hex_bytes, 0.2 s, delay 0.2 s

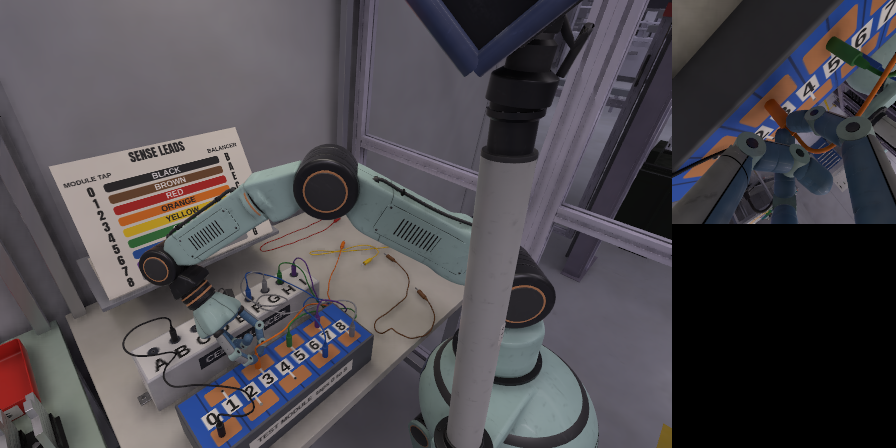R -148 620 469, 63 73 -27, 67 -68 -28, 16, tips 0 27 100, 9 6 142, -9 6 142. Base. Camera 742, 2 54 84, 100 -3 0

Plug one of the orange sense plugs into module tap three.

80180B7FB800800800EAB80080180F80080080080080F807800800800
